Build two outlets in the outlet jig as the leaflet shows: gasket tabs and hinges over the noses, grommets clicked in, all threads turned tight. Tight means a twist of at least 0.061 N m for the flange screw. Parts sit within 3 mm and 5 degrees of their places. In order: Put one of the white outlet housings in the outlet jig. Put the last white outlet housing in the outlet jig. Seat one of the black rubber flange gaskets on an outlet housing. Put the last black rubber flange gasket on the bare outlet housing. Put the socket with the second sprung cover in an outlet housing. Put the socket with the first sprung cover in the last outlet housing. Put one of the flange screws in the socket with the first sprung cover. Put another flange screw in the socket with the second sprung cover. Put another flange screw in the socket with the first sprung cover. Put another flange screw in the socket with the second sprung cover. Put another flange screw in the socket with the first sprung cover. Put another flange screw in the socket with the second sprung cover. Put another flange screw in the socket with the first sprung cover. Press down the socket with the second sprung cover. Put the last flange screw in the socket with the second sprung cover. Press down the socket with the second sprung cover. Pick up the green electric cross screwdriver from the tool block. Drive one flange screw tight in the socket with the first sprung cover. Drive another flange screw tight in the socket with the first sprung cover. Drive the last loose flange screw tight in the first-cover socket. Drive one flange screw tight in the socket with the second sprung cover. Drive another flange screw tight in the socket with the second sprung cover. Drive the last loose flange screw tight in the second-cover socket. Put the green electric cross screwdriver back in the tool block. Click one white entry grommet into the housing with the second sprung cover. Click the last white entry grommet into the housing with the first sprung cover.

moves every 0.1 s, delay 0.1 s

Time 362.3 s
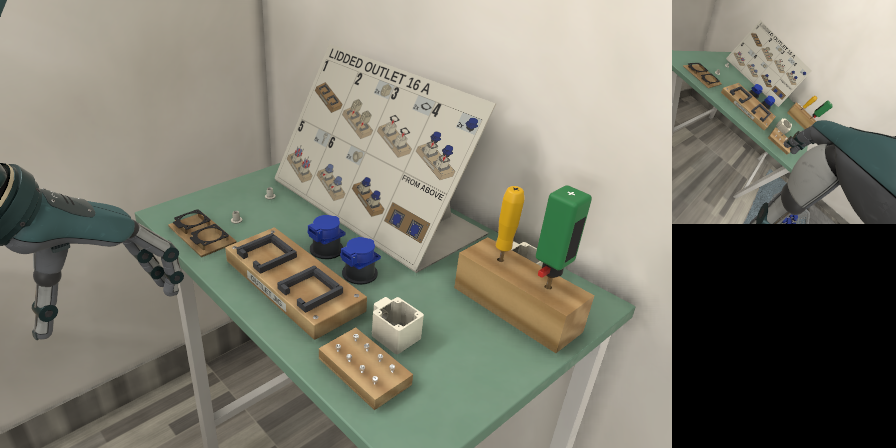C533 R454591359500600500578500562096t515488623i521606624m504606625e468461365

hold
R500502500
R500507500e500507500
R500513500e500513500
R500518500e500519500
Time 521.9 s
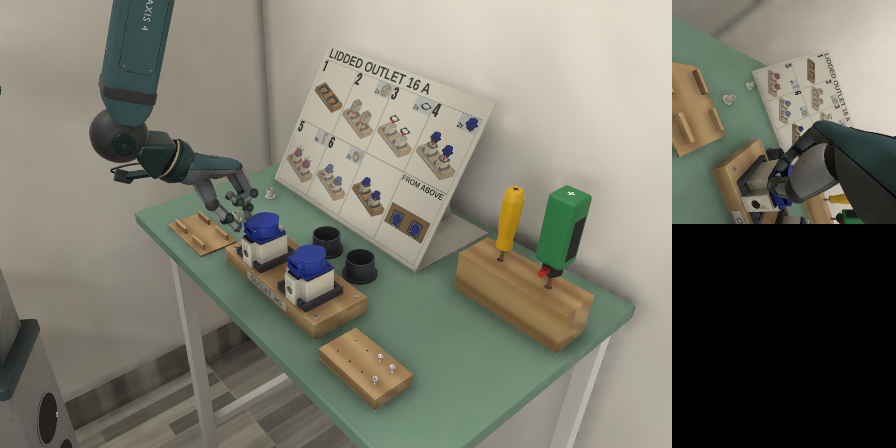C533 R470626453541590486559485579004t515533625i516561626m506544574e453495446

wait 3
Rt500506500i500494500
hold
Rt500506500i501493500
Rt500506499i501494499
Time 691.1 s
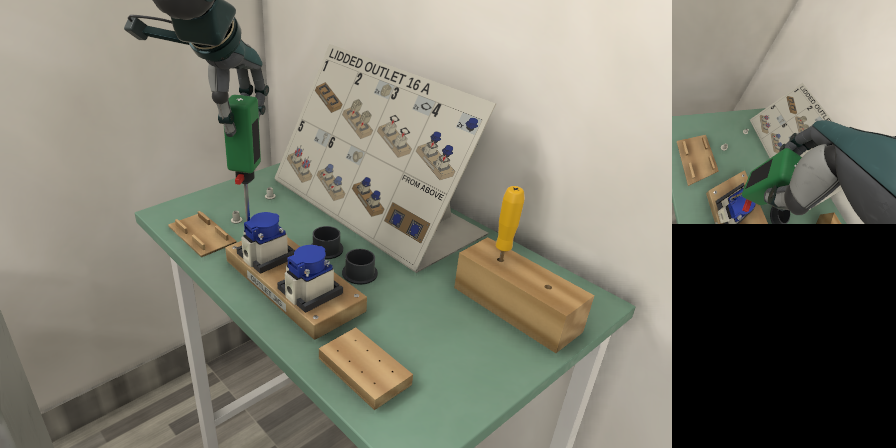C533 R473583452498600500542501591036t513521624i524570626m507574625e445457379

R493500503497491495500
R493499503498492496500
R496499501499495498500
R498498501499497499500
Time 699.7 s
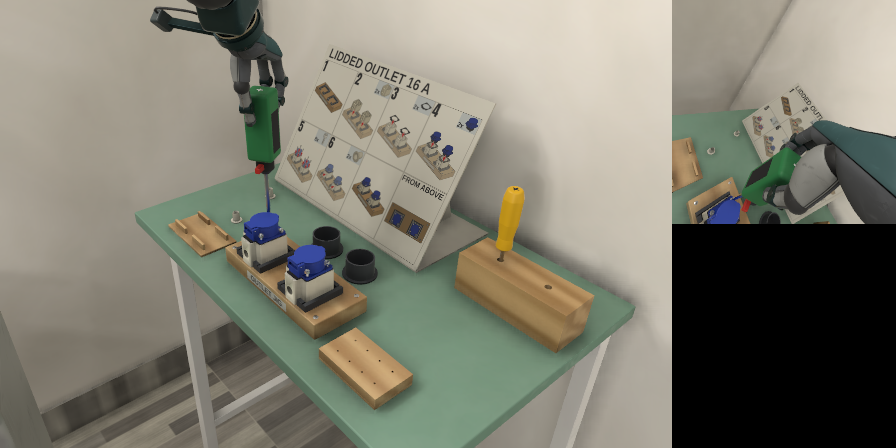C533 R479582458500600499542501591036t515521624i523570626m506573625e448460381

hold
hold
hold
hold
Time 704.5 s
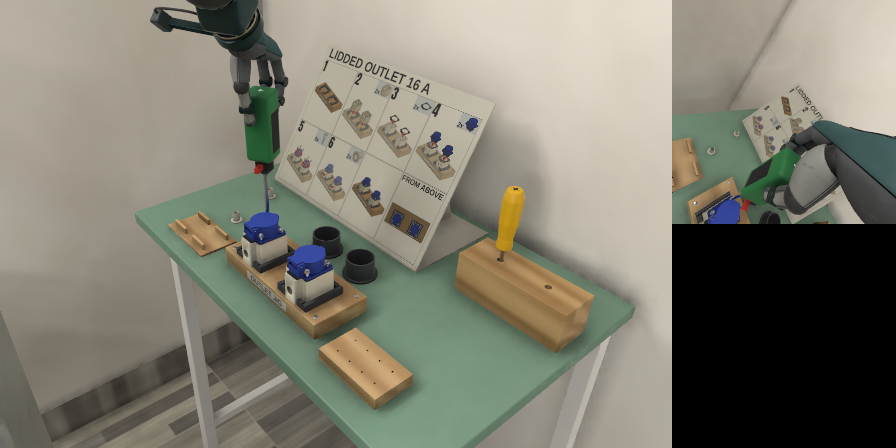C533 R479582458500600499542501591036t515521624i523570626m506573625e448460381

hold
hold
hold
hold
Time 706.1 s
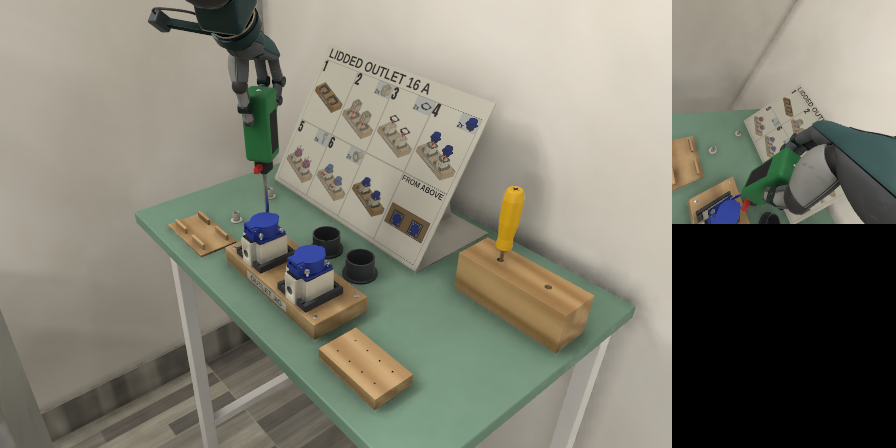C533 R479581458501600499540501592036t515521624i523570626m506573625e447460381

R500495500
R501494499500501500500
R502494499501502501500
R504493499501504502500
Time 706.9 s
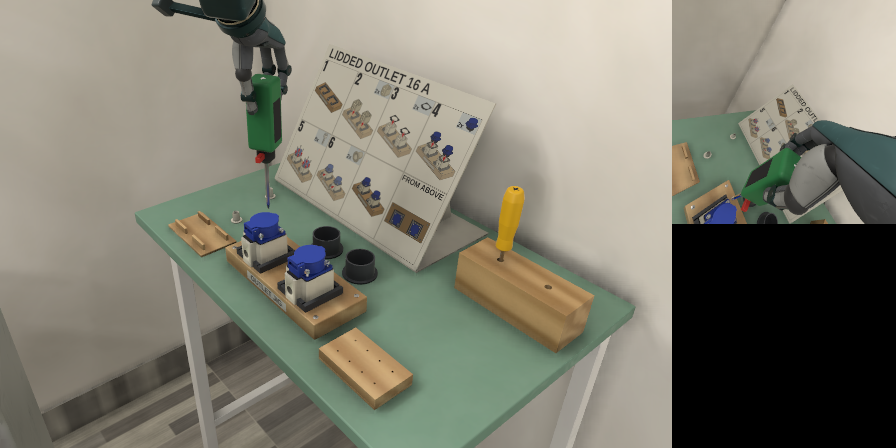C533 R481577459498600500545501589036t514521624i523570626m506573625e447458379

hold
R500499500500500500500
hold
R499499500
R497501500500497499500
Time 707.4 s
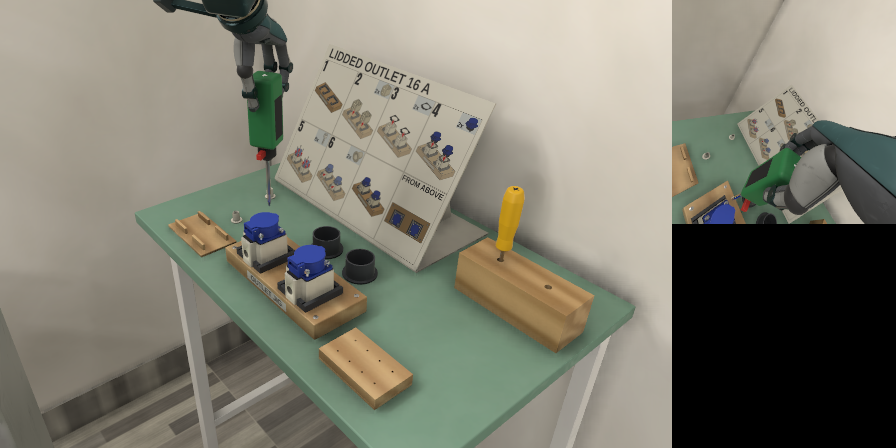C533 R481576459498600500545501589036t514521624i523570626m506573625e447457378

R495503499499495497500
R496504499
R498504499
R500504499
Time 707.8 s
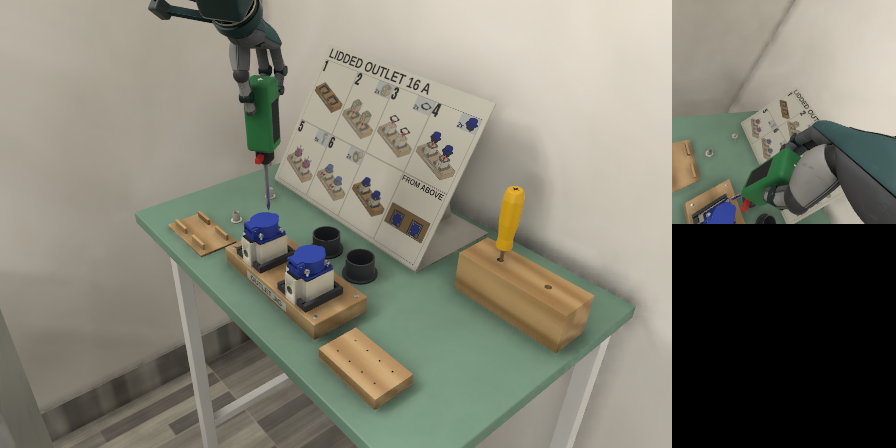C533 R479578459501600499541500591036t514521624i523570626m506573625e447458379

R500503499
R500501499
hold
hold
R500501499
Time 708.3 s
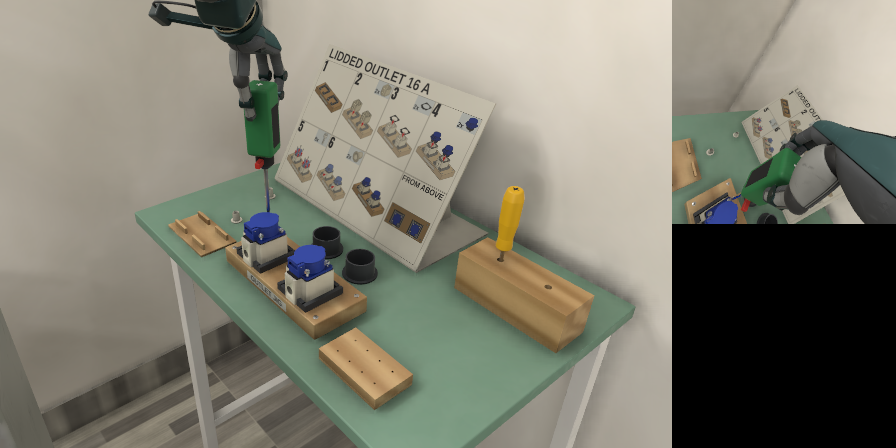C533 R479579458501600500541500591036t514521624i523570626m506573625e447458380

R500502499
R500503499
R500505500
R500508500
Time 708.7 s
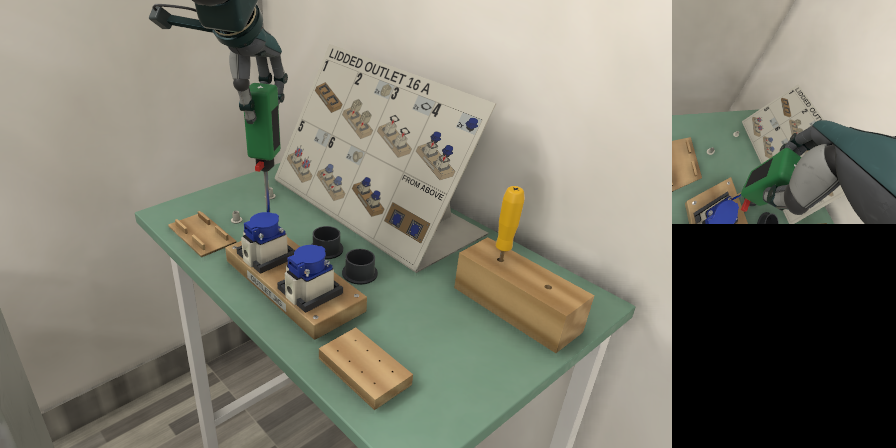C533 R479581458501600499541500591036t514521624i523570626m506573625e448459380

R500509500
R500509499500501501500
hold
R501509498499501501500
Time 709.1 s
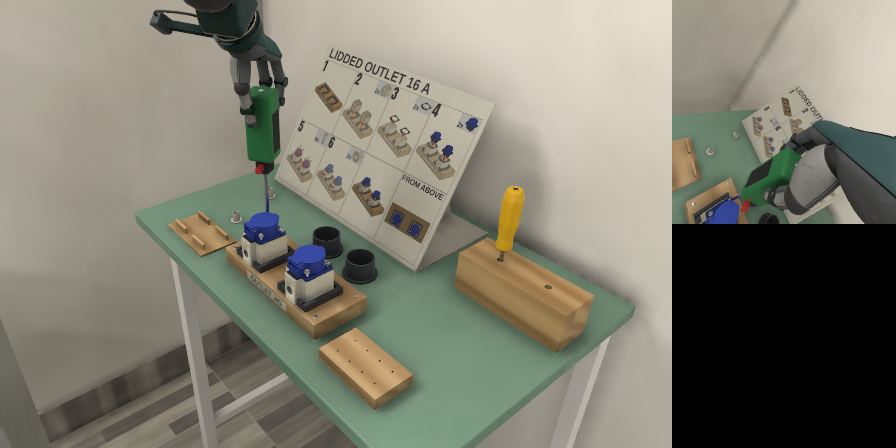C533 R479582458500600500542500591036t514521624i523570626m506573625e448460382

hold
R501509498500501501500
R501509498500502501500t506539485m499480492
hold
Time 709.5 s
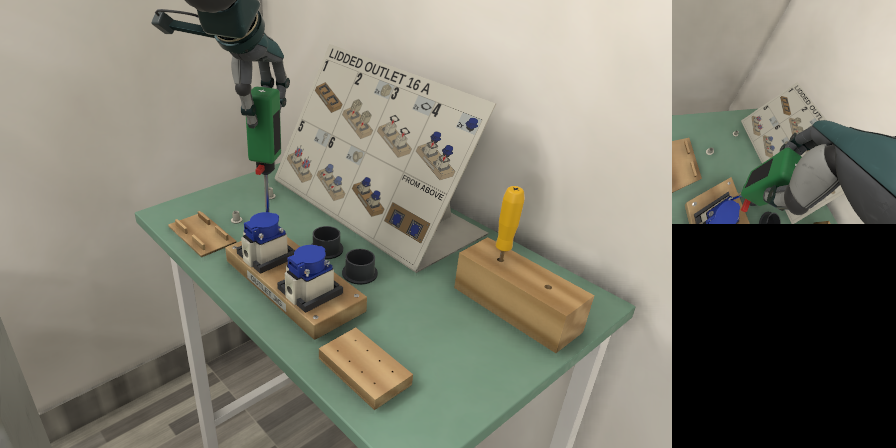C533 R480582458500600500543500590036t514521624i523570625m506574625e448460381

R500509498500501501500
hold
R501508498499501501500
R501504499
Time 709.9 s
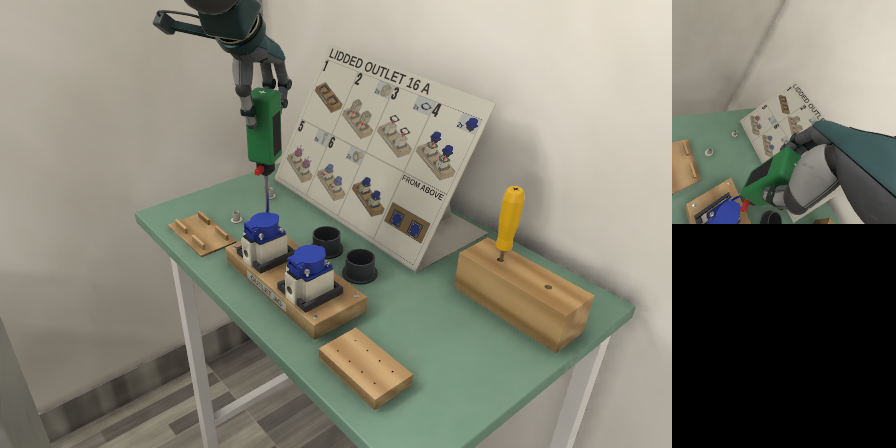C533 R480582458499600501545500589036t516521624i523570626m506573625e449460381

R500501499
R500500499500500500500
hold
Rt502540485m500481493
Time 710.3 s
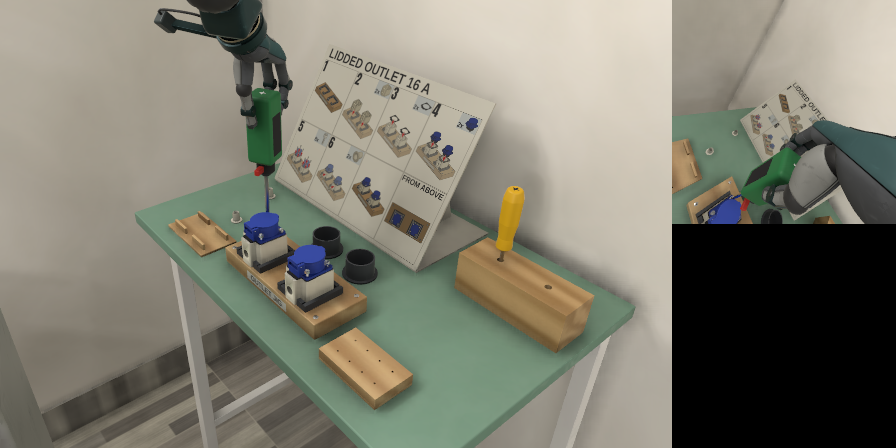C533 R480582457498600500546501589036t516521624i523571626m506573625e449460381

hold
hold
hold
hold
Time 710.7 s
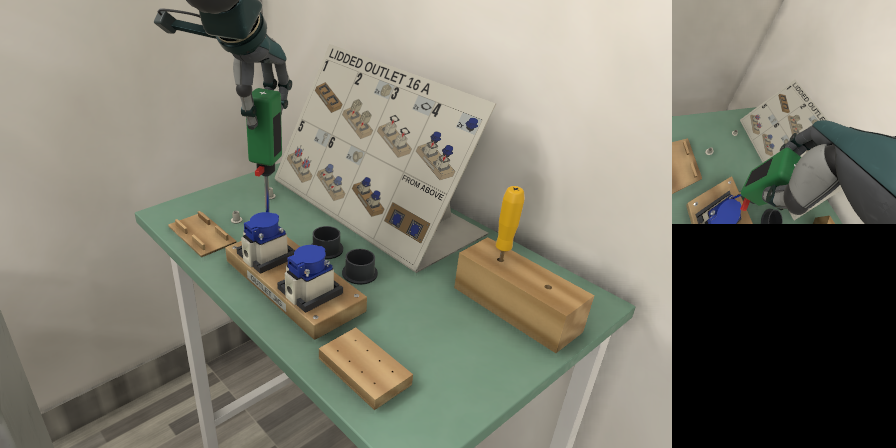C533 R480582457498600500546501589036t515521624i523570626m507573625e449460381

R500504500
R500507500
hold
hold
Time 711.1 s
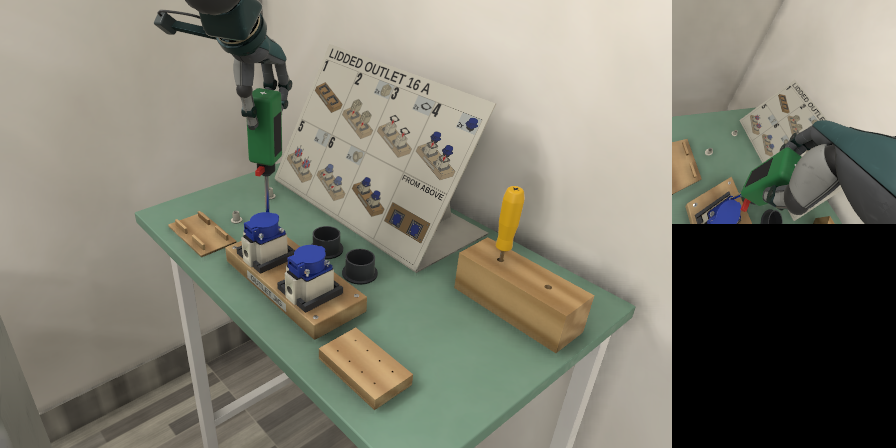C533 R480583457498600501546500589036t515521624i523570625m507573625e449460381

R500503500
R500500499
hold
R500500500
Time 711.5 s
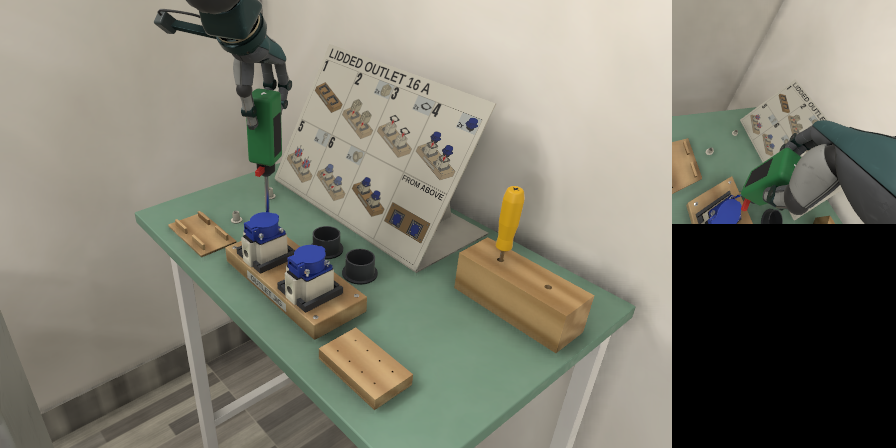C533 R480583457498600500546501589036t515521624i523570626m507573625e449460381

hold
hold
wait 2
R501503500
R501506500
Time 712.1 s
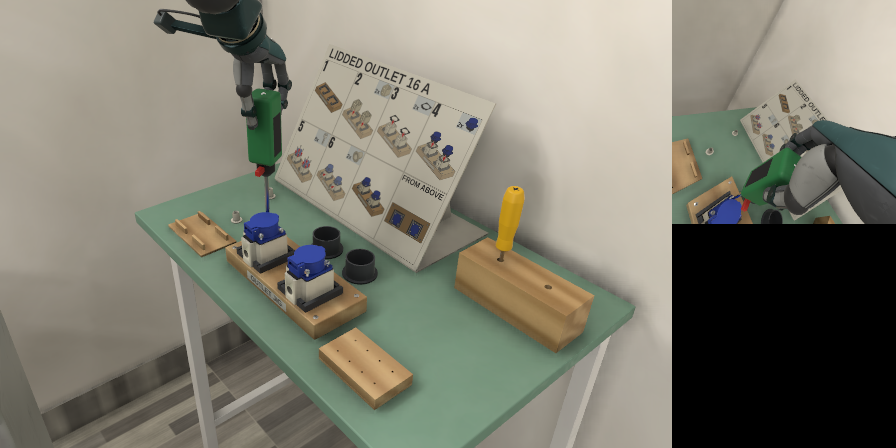C533 R480583457498600500546501589036t515521624i523570626m507573625e449460381

R500506499
hold
R500503500
R500500500
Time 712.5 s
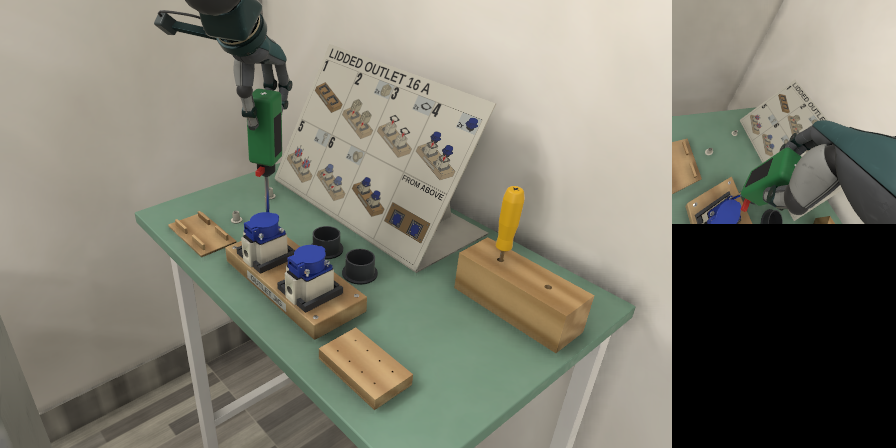C533 R481583458498600501546500589036t515521624i523570626m507573625e449460381

R500499500
hold
hold
hold
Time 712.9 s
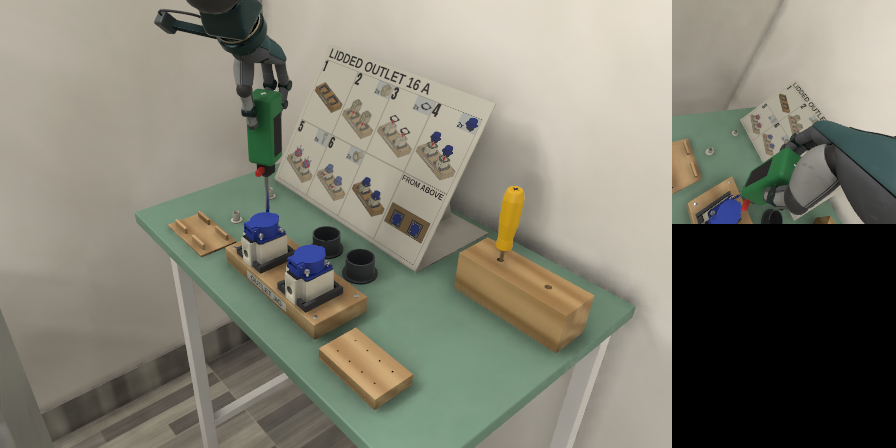C533 R480583458498600500546501589036t515521624i523570626m507573625e449460381

R500503499
R500506499
R500506499
R500505500
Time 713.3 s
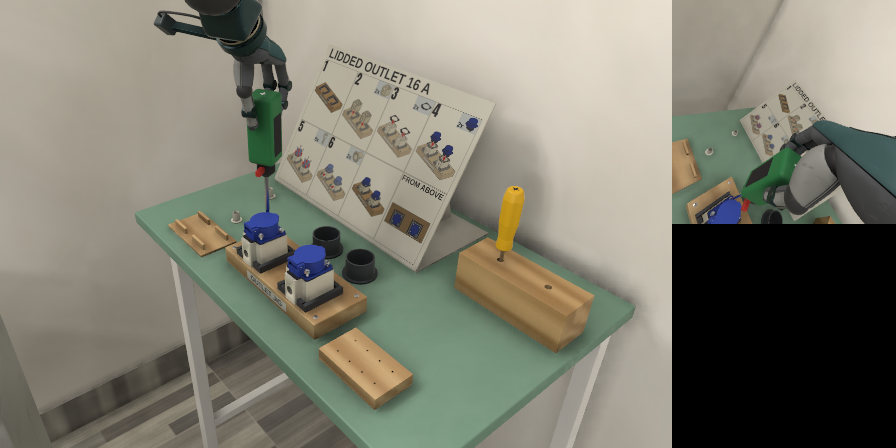C533 R480583457498600501546500589036t515521624i523570626m507573625e449460381

R500502500
R500499499
hold
hold
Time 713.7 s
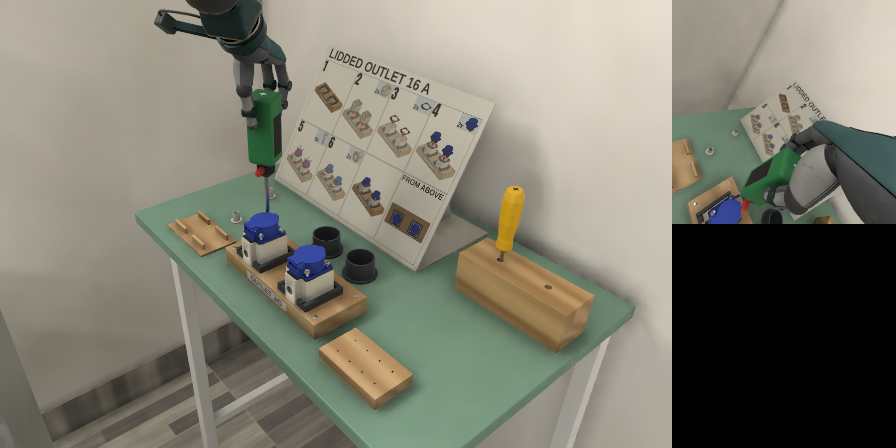C533 R480583457498600500546501589036t515521624i523570626m507573625e449460381

hold
R500503500
R500505500
R500506500
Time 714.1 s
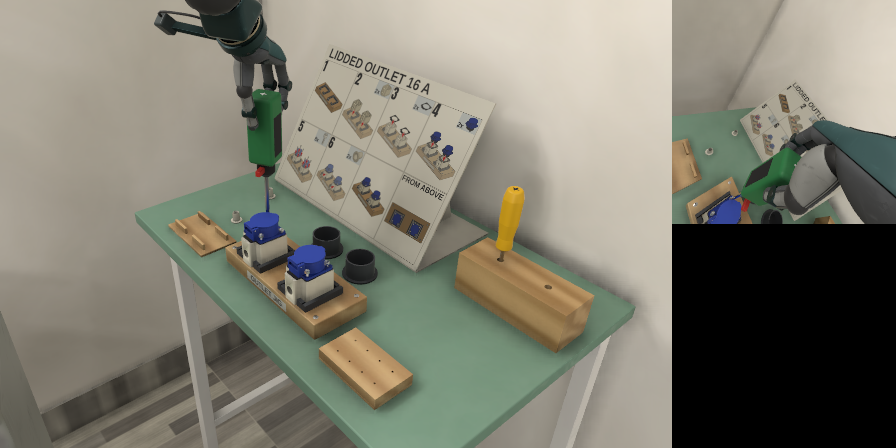C533 R480583458498600501546500589036t515521624i523570626m507573625e449460381

R500505500
R500502499
R500499499t506539485
hold
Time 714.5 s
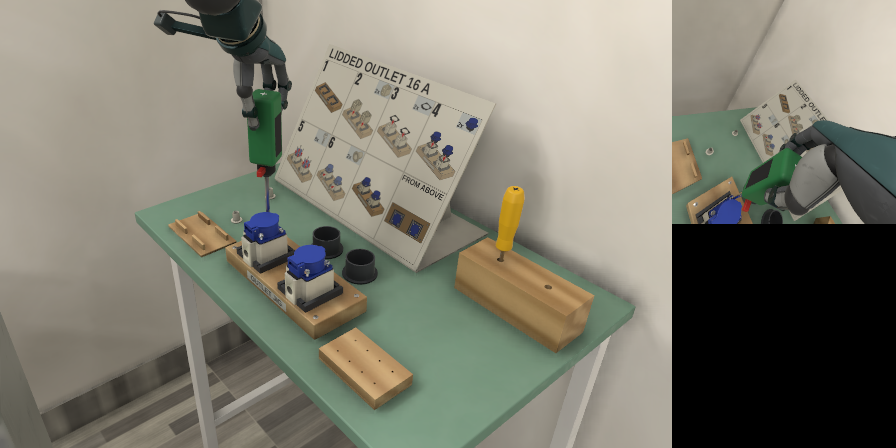C533 R480583458498600500545501589036t512521624i524570625m507574625e449460381

R501499500
hold
hold
hold
R502499499t508539485m498479492
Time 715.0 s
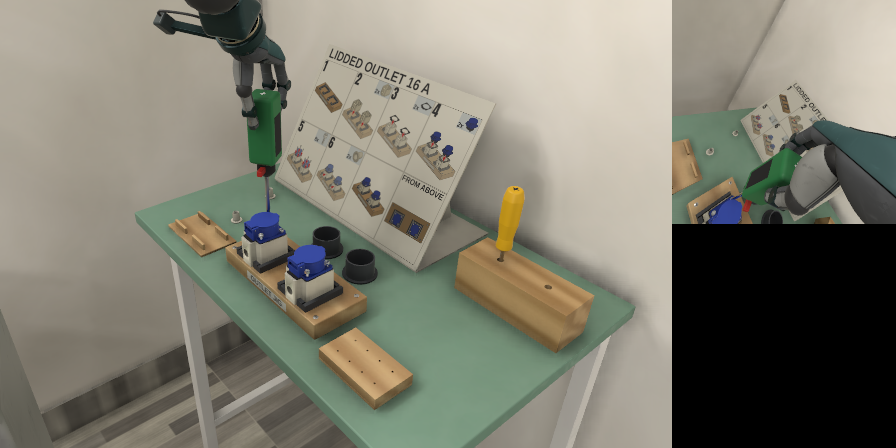C533 R480583458498600500545501589036t513521624i524570626m507574625e448460381

R503499498
hold
hold
R502499499500501500500
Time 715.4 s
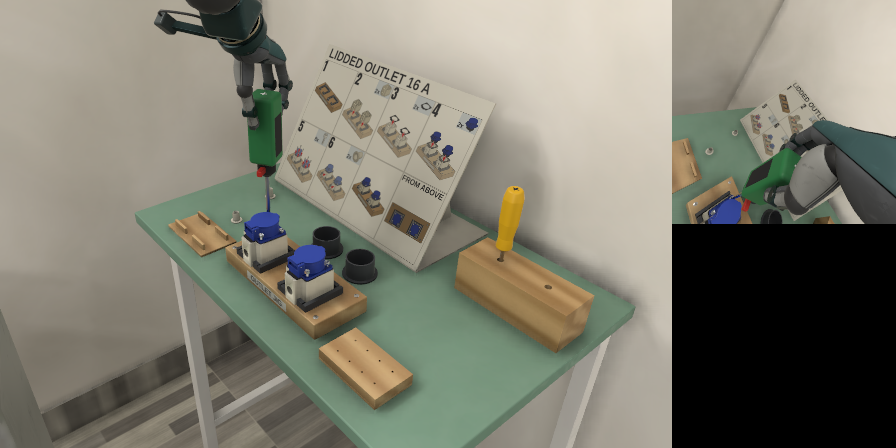C533 R481583458498600500545501589036t514521624i524570626m506574625e449460381

hold
R501500499
R501503500
R502505500
R502506499t508540485
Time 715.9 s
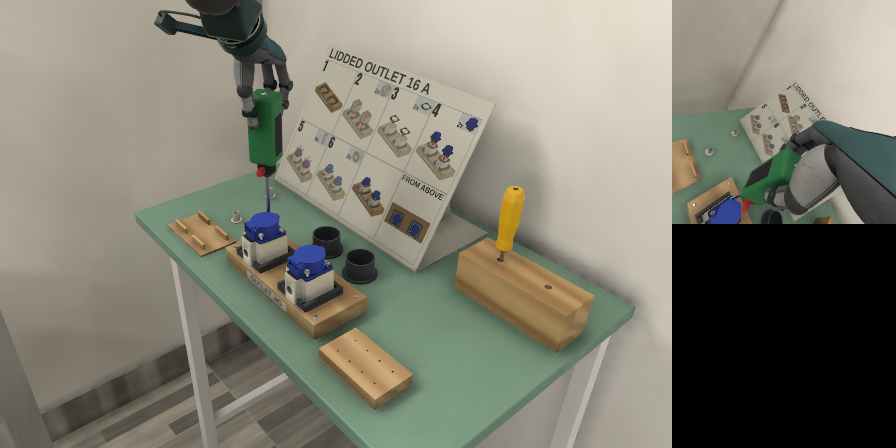C533 R481583458498600501546500589036t514521624i523570626m506574625e449460381

R501505499
R501502498
R501499498
R501499499
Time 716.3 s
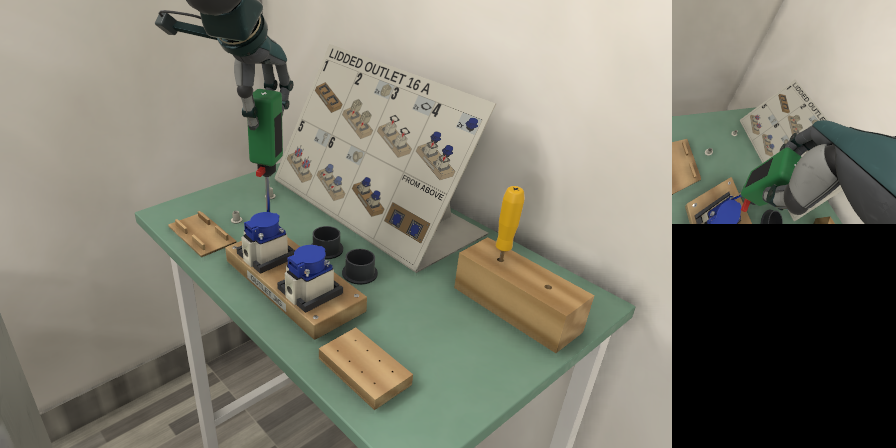C533 R481583458498600500546501589036t515521624i523570626m506573625e449460381

hold
hold
R499499501499498498500
R497499502499496497500
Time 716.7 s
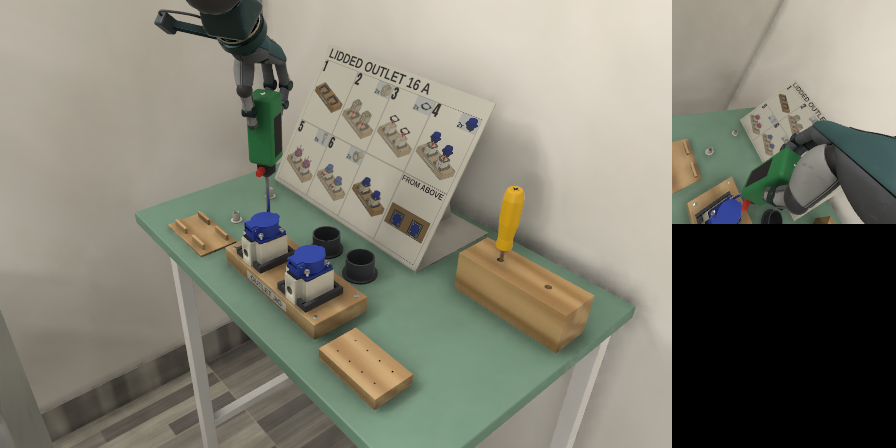C533 R481583458498600500545501589036t515521624i523570626m506573625e449460381

R497499501499496498500
R498498500499497498500
R499498500499498498500
R499497501
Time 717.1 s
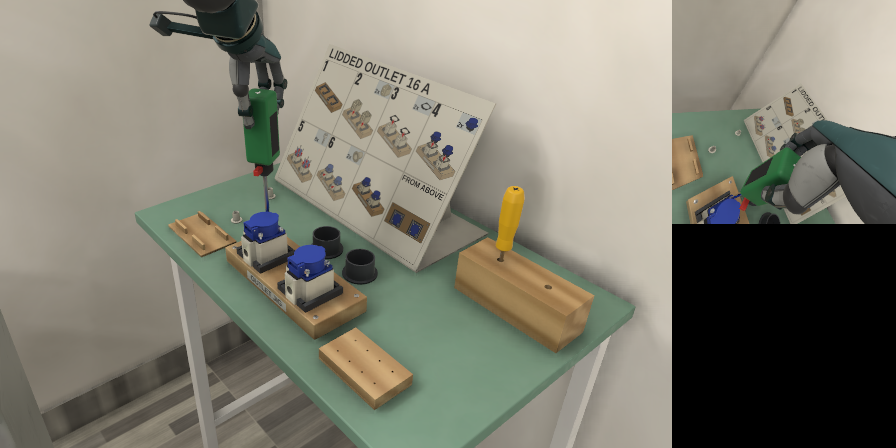C533 R479583458501600499540501592036t517521624i523571626m506573625e448460382

R500496500500500499500t503540484m500481493
R501496500
R503496499500502501500
R504496498501504502500
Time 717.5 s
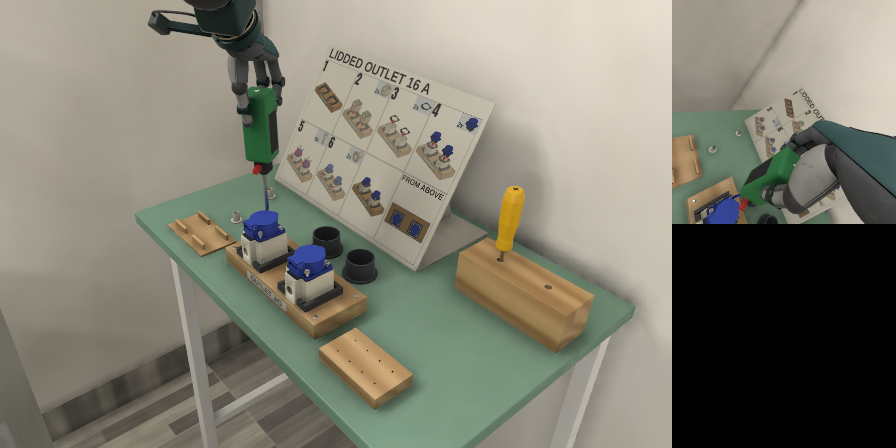C533 R479582459502600499538501592036t518521624i523571626m506572625e447460381

R503496498501503501500t502540485
hold
hold
hold
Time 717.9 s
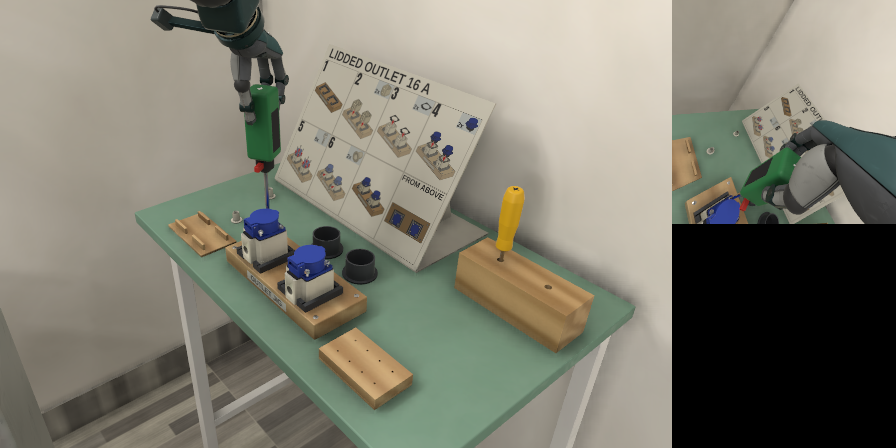C533 R480581458500600499541501591036t516521624i523571626m506573625e448459381

hold
hold
hold
R499498500
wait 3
R499502500500498499500t502540485
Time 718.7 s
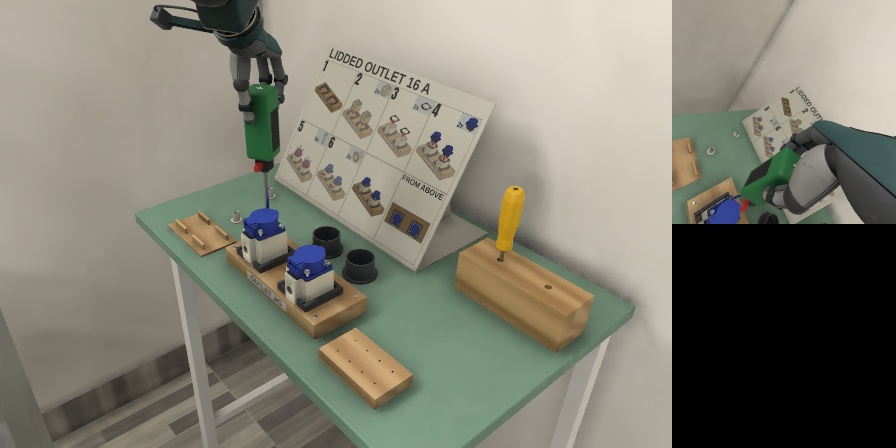C533 R479581458500600499541501591036t516521624i523571626m506573625e448459381

R497505500499497498500
R496504501499496498500
R497500501499497498500
R498497500500498498500
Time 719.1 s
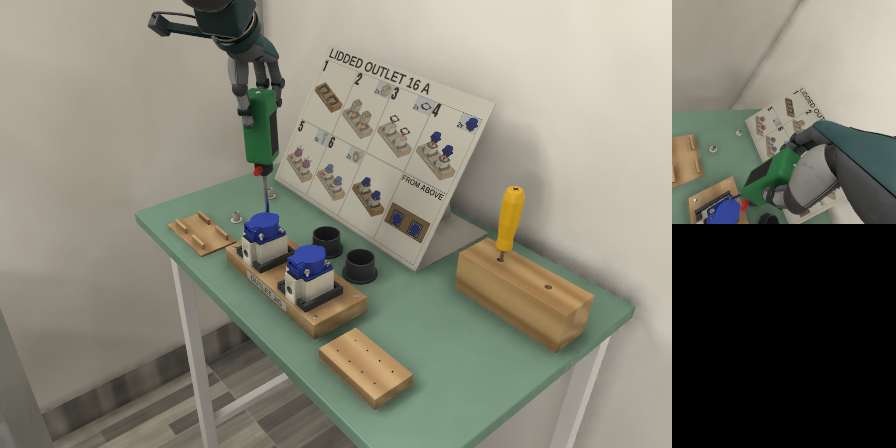C533 R478583458502600498537501593036t516521624i523571626m506573625e447460382

R498497500500498499500
R498497501
R499497501
R502496499500502501500
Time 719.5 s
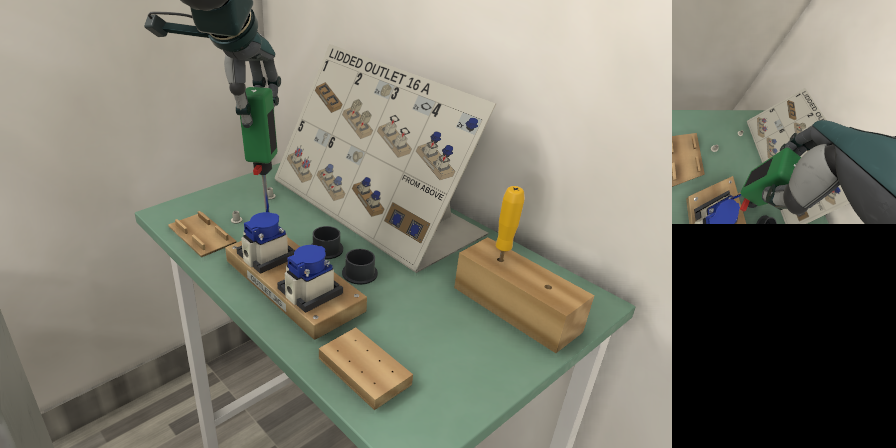C533 R478582459504600498535501594036t516521624i523571626m506573625e447460382

R504496498501503502500
R503497498501502501500
R501498499
hold
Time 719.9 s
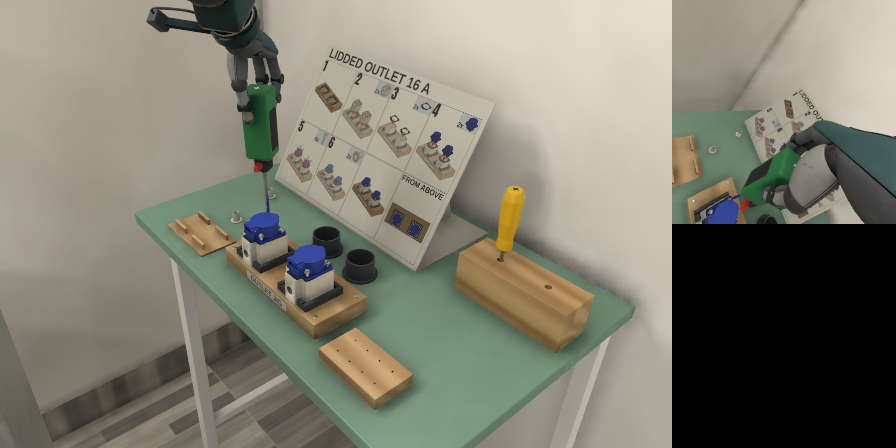C533 R479581458502600499538500593036t516521624i523571626m506573625e447459381

hold
R502501499501502501500
R504503498501504502500
R504504497501505502500t501540485
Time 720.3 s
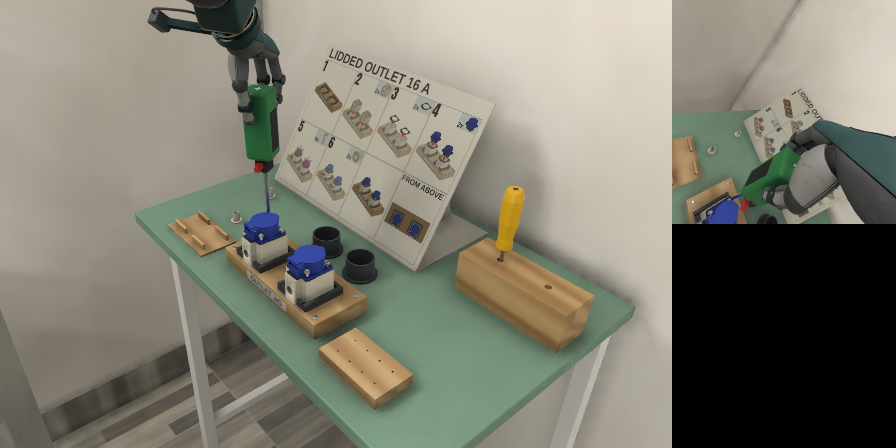C533 R479581458501600499540500592036t516521624i523571626m506573625e447459381

R503503498501504502500
R503504498501503501500
R502505498501502501500
R501505499500502501500
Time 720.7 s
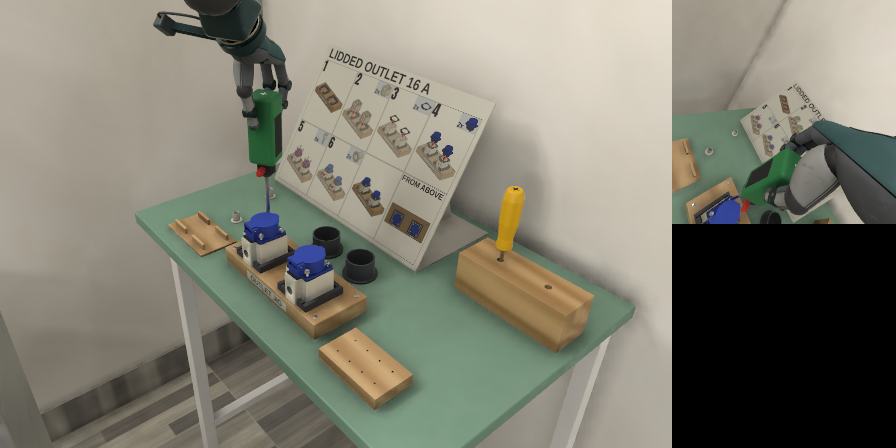C533 R481583458499600501545500589036t513521624i523570626m506574625e449460381

hold
R500501499t509539486
R500498499
R501498499t514539486m498478492
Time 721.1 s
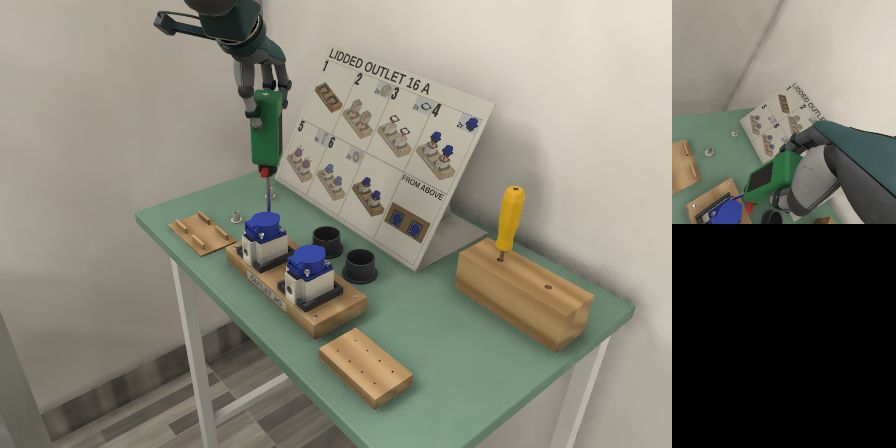C533 R480583458498600501545500589035t506521623i524568625m508575625e449460381

Rt518540486i498484495
Rt522540485m497477491
hold
R504499498499502500500
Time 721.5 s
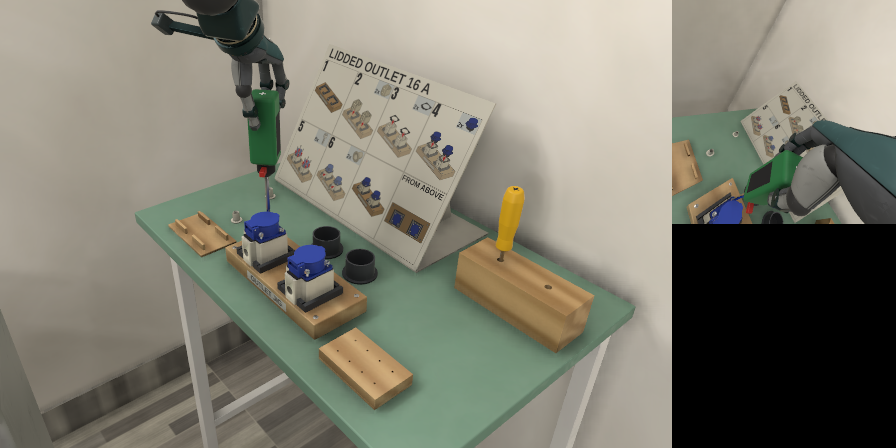C533 R480583458498600501545500589036t509520624i524569625m507574625e448460381

Rt513541484i497482494m498479492
R502500499500499499500t507522495i498490498m499489497
R500499500499497498500t500499500i500499500m500499500
R500499500499497498500t500498500i500502500m500502500
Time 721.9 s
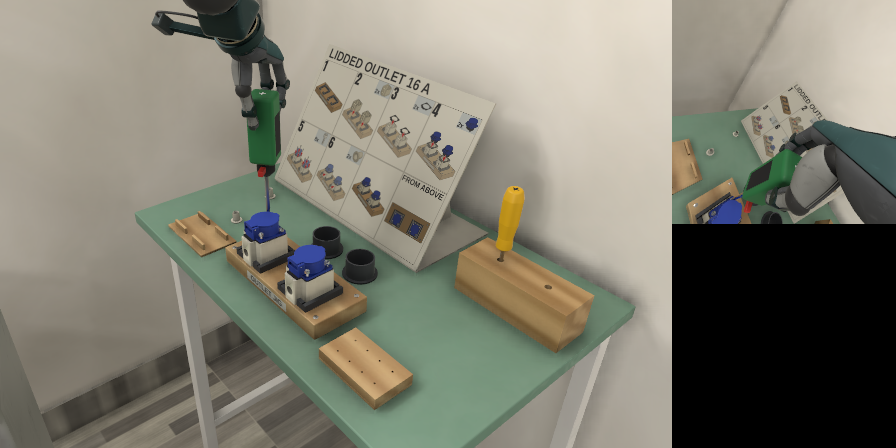C533 R480583458499600500543500590037t510520624i524570626m507574625e448460381

Rt500496500i500504500m500504500
Ri500504500m500504500
hold
Rt502499500i500502500m500499500
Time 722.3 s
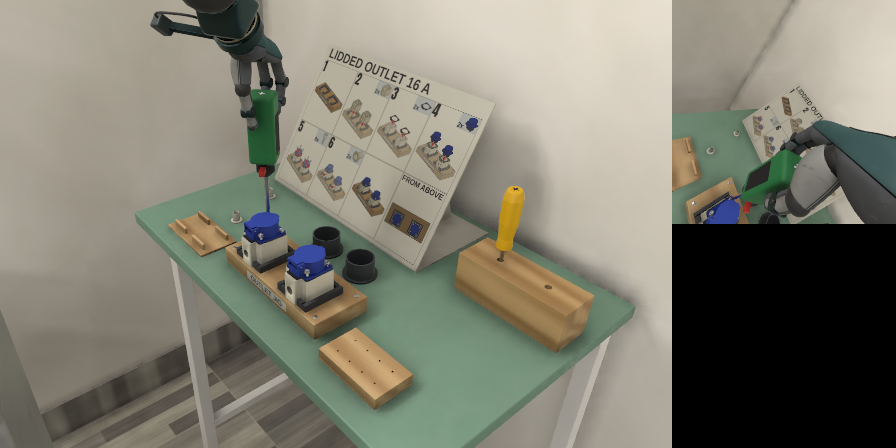C533 R480582458501600500541500591045t510516624i524573626m507578625e448460381

Rt503501500m500496500
Rt504502500
hold
Rt503508499i499496499m499498499
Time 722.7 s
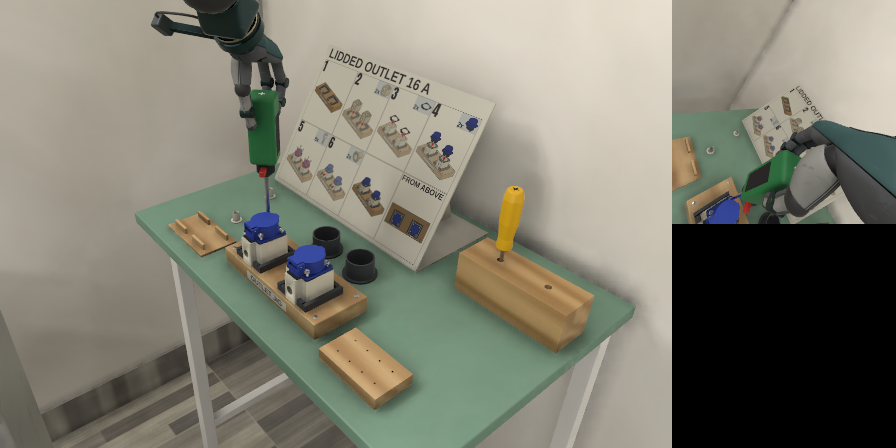C533 R480582458500600500542500591045t513516624i524575626m507576626e448460381

Rt502514498i499493499m499495498
Rt502516498i499492499m499493498
Rt502512498i500495499
Ri500495499m500492498
hold
Rt502511498
Rm499493499
Rt501510499i499496500
hold
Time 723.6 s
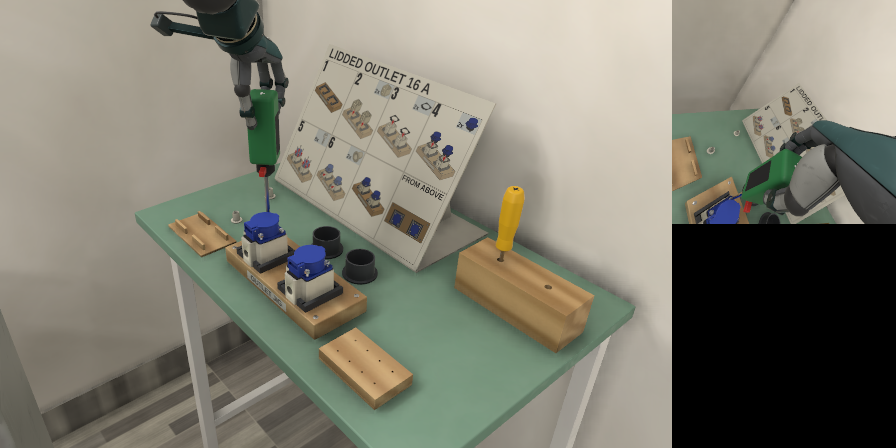C533 R480583458501600500541500591040t513518624i524571625m507576625e448460381

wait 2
R499500500499499499500i500497499
R498501501499497499500
R497500501499497498500
R497499500499497498500
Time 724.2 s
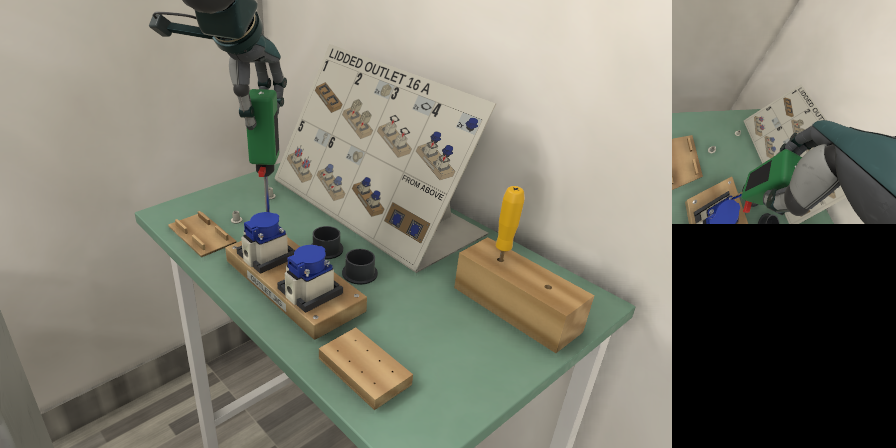C533 R479583458502600499539500592040t513518624i524571625m507576625e448460382

R498499500499498499500
R499499501499498499500
R499498501t499510498
R500497500500500500500
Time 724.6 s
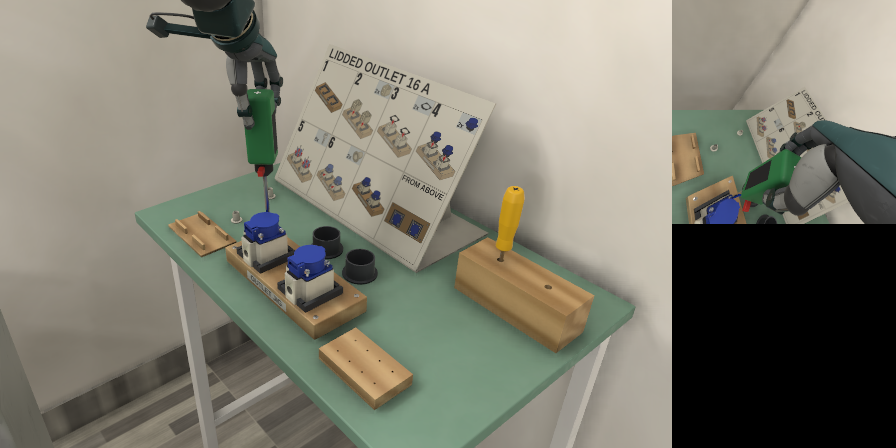C533 R478582458504600498535501593040t514518624i524571625m506576625e447460382

R502496499501502501500
R503495498501504502500
R502496499
hold
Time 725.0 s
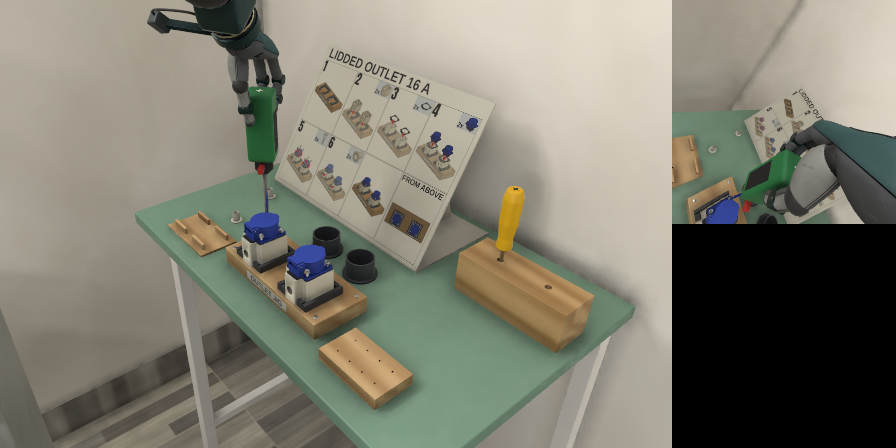C533 R479581458502600499539501592040t513519624i524571625m506576626e447459381

R501498500
hold
R500498499t499514498i500495499m500492498
R501495499501502501500t501526493i499488497m500486495
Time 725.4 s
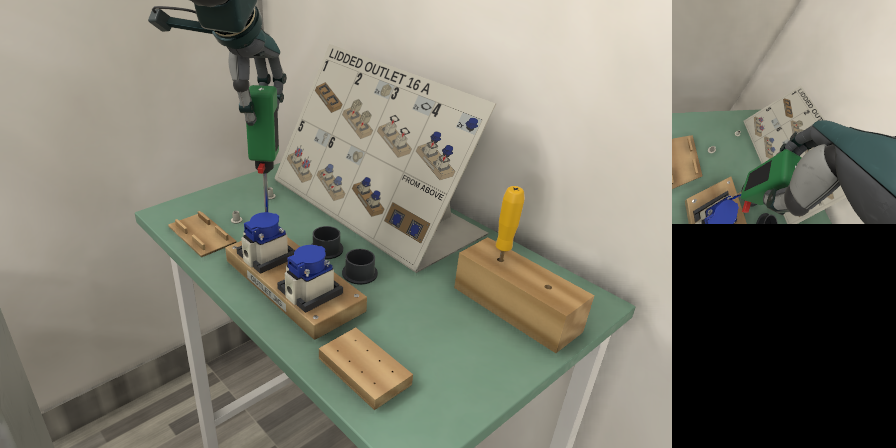C533 R479581458502600499539501592040t513519624i524571625m506576626e447459381

R502491499501503501500t503538487i498482495m499480493
R501489499t504538487m499479493
R500489499t504539486i498481494m499478492
R500492500
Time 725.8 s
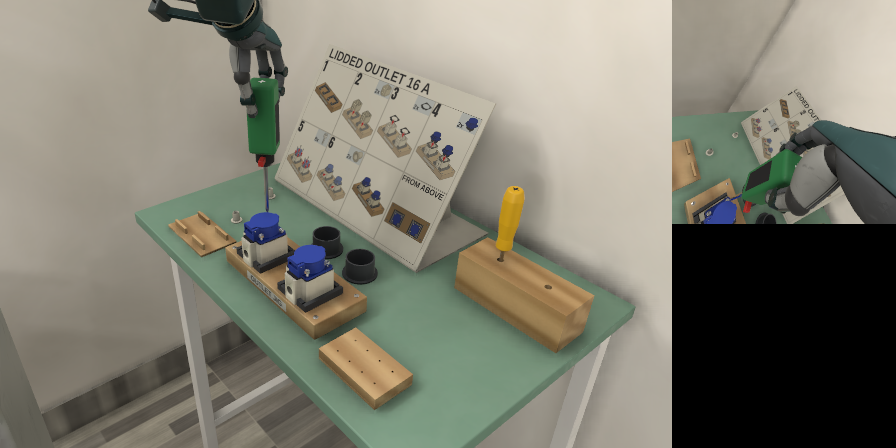C533 R480578458501600499541500591037t511520624i524570625m507575625e447458379

hold
R500498500
hold
hold
hold
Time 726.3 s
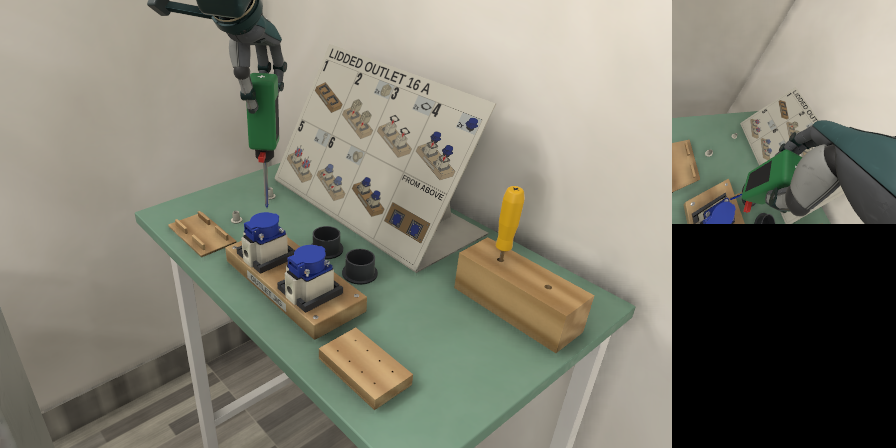C533 R480576458501600499541500591037t510520624i525569625m508575625e447457378

hold
R498497493500499499500t507539486
R496495485500498498500
R495496477500499498500
R496498473500501499500
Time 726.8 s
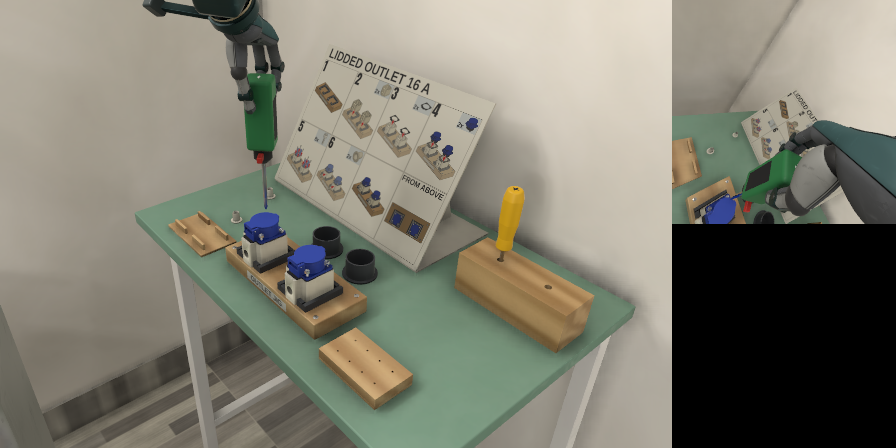C533 R479575455502600500540500592037t511520624i525569625m508575625e446455376

R498499476
R499499481499502500500
R500502489
R500504496
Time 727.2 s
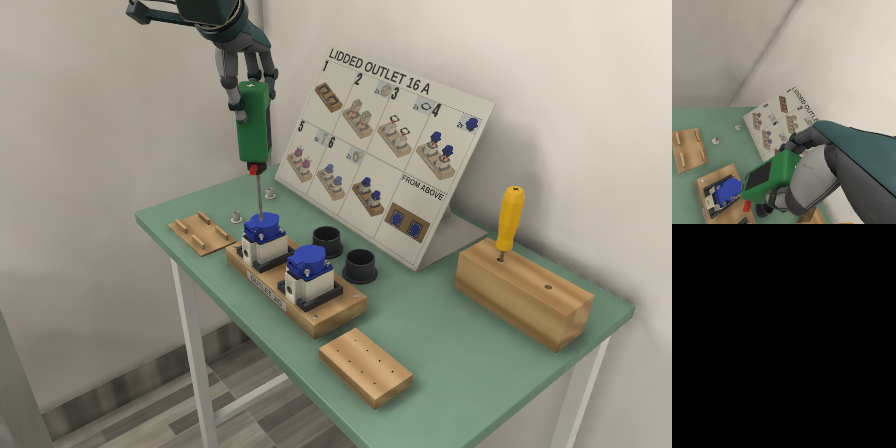C533 R478575445503600500541499591037t511520624i525569625m508575625e445451371

R500505500
R500505501500500500500
R500505501
R500505501
